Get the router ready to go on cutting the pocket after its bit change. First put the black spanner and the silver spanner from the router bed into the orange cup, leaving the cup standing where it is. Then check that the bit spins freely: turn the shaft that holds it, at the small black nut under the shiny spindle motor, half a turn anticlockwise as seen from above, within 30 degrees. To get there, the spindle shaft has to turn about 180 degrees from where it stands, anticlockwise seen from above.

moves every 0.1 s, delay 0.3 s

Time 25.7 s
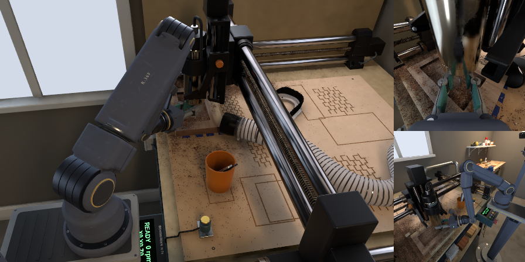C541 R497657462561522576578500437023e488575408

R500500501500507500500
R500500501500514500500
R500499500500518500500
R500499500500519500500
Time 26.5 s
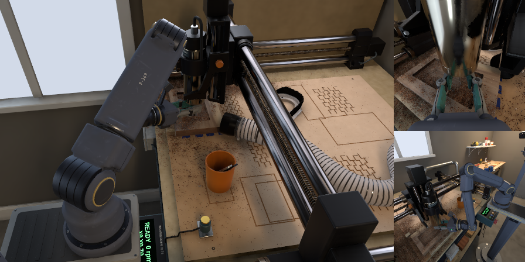C541 R497656463578522558560500420028e484578413

R499500500500517500500
R500500500500517500500
R500500501500518500500
R500500501500518500495
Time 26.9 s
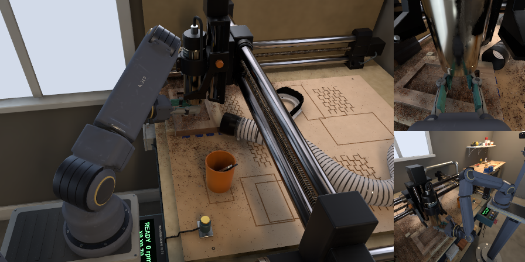C541 R497656463591523535535500406028e480583417

R500500500500517500500
R500501500500516500483e494518507
R500500501500512500500
R500500500500506500500
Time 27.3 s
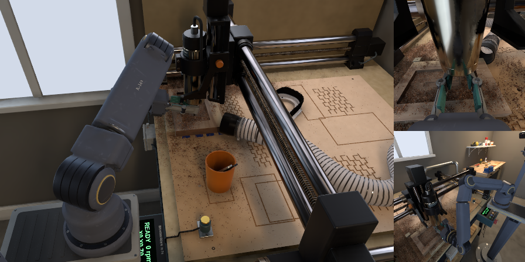C541 R497656463597523505505500400028e475591421

hold
hold
R500500500500492500492
R500500500500484500500
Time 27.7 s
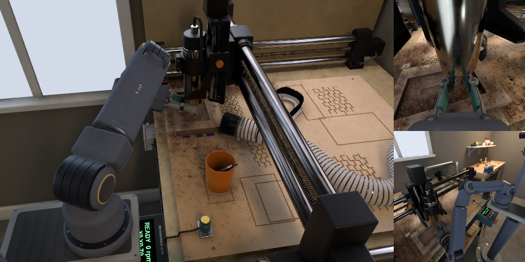C541 R497657463597523491490500400017e474594422

R500500500500482500500
R500500500500482500500
R500500500500482500500e510487492
R500500500500483500500
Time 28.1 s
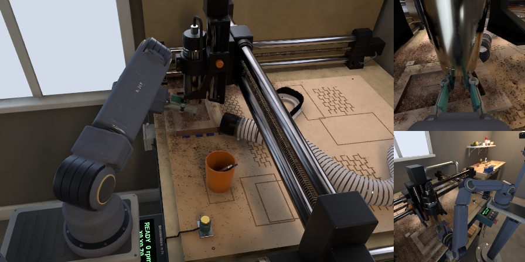C541 R497657463597523506506500400017e476589420

R500500500500483500500
R500500500500482500500
R500500500500482500500
R500500500500482500500
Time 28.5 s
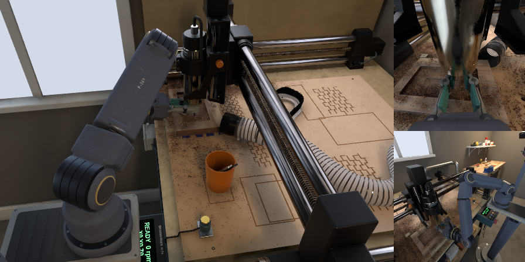C541 R497657463593522529530500405017e479584417

R500500501500482500500e511490490
R500500501499483500510e512491489
R500500501499483500506
R500500501500483500511
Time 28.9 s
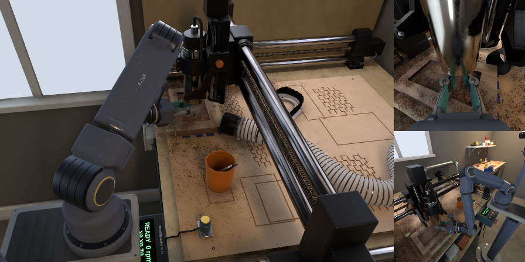C541 R497657462581522555556500417017e483578413

R500500501500490500500
hold
R500500500
R500499500500502500500
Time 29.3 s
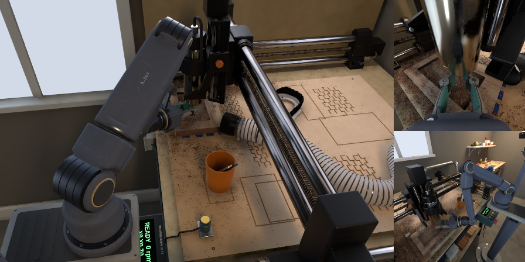C541 R497657462562522576577500437024e488574408

R500500500500508500500
R500500501500514500500
R500500501500517500500
R500500500500518500500
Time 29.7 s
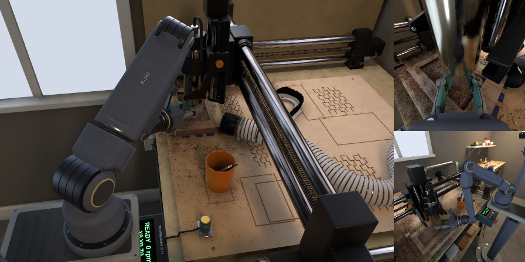C541 R497656462563522574576500435028e487575409

R500500500500518500500
R500500500500518500500
R500500500500518500500e493513509
R499500500500518500500e494514509
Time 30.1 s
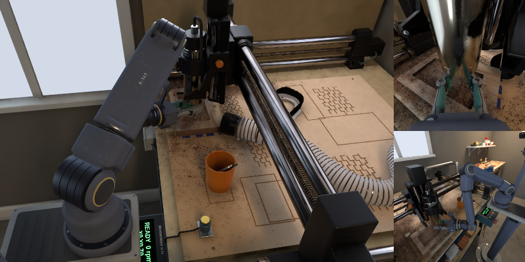C541 R497656463578523558560500420028e483577413

R500500501500518500500e493514509
R500500501500518500500e492514509
R500500500500518500500e492515508
R499500500500517500495
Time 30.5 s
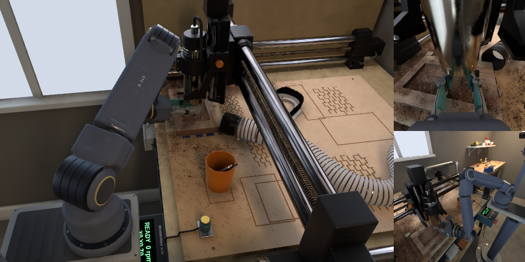C541 R497657463591523535536500407028e480583416

R500500501500517499500
R500500501500517500483
R500500500500512500500
R500500500500505500500
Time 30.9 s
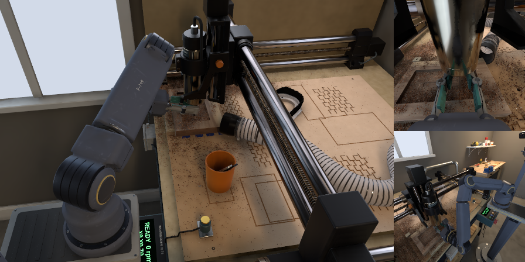C541 R497656463597523509509500400028e476589420

R500500500
hold
R500500500500500500500
R500500500500500500492
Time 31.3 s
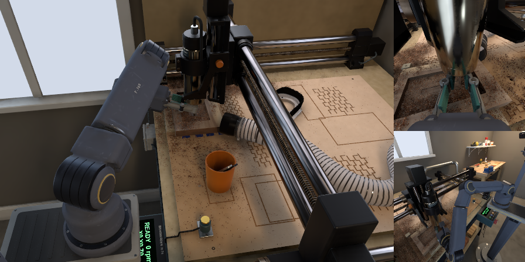C541 R497657463597523491491500400017e473594422

R500500500500499500500
R500500500500493500500
R500500500500486500500
R500500500500482500500e510485492
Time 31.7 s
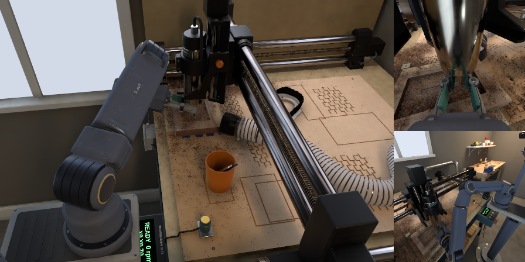C541 R497657463597523491491500400017e473594422

R501500500500482500500
R501500500500483500500
R501500500500484500516
R500500500500489500500
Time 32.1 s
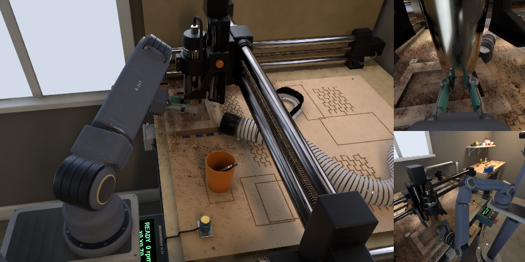C541 R497657463597523509510500400017e476589420

R500500501500494500500
hold
hold
hold
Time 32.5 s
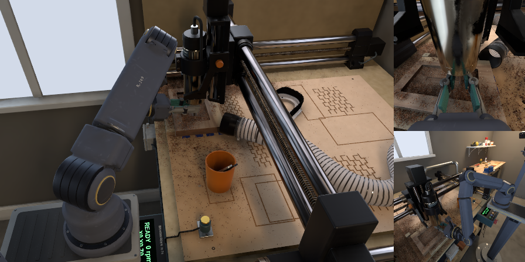C541 R497657463592522533534500406017e479583417

hold
hold
hold
R487500494500498500540
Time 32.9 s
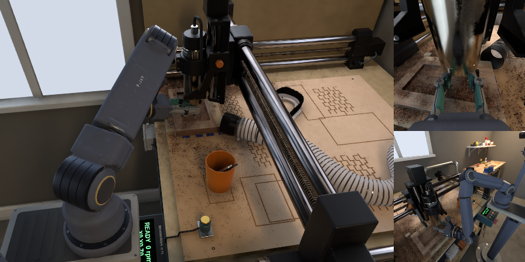C541 R497657463591522534535500406033e479583417

R473499488500495500540e492499503
R464497482500492500540e489497503
R462495478500490500540e492498502
R467490477500490500540e499498500
R475488479500491500540e499495498
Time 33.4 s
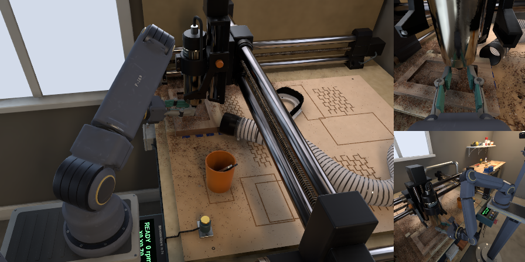C541 R491656460590523537538500407033e477582417

R486491487500495500540e498495499
R496497496500499499540
hold
R500500500500500500500
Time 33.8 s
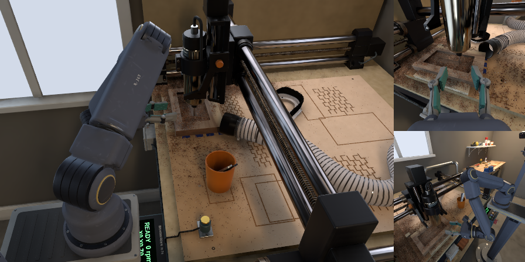C541 R477653451583523550551500414056e475581417

hold
hold
hold
hold
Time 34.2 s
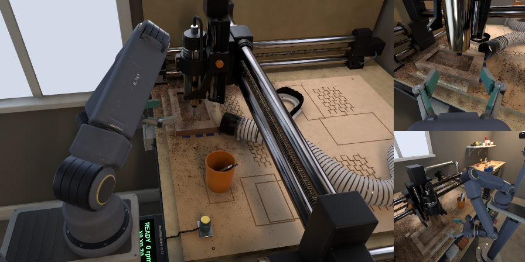C541 R476652450583523551552500415090e475580417

hold
hold
hold
hold
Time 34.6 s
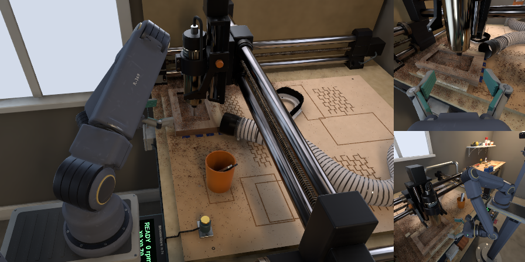C541 R476652449583523551553500415095e475580417

hold
hold
hold
hold
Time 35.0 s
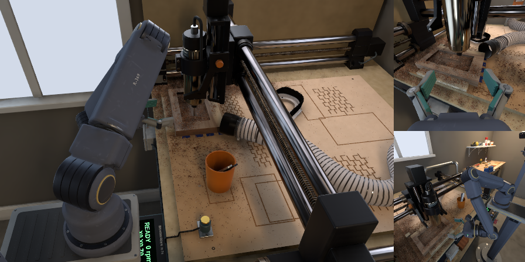C541 R476652449583523551552500415096e475580417

done
